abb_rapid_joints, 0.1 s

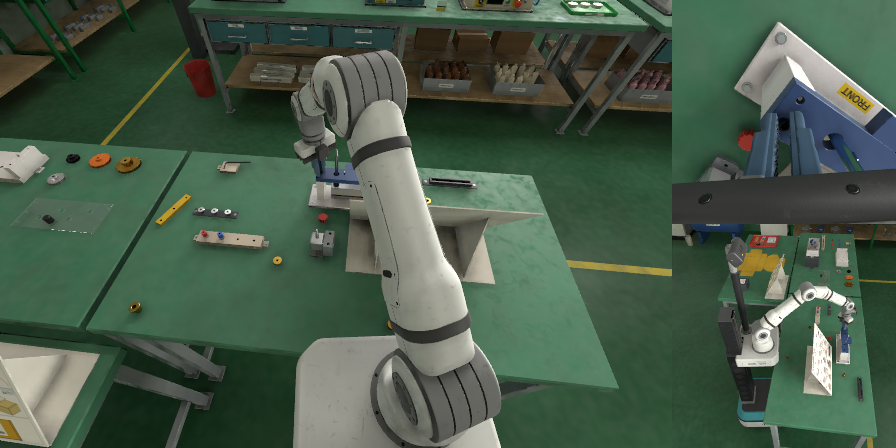R joints -18 49 79 -6 54 168, 673 173 131, 0 -9 -100, 55 -83 8, 8. Torso joints 591. Base. Head -2 53. Camera -2 147 764, 60 -2 -80, -4 -100 0
MoveAbsJ [-17.5,48.5,78.8,-6.1,54.1,167.7], vmax, fine, tool0;
g_MoveTo 8.5;
Set_torso [591.3];
Set_base [0.0,0.0,0.0];
Set_head [-2.0,53.4];

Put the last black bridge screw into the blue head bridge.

MoveAbsJ [-17.6,48.7,78.7,-5.9,54.4,162.4], vmax, fine, tool0;
g_MoveTo 23.5;
Set_base [0.2,0.0,0.0];
Set_head [-1.9,53.4];
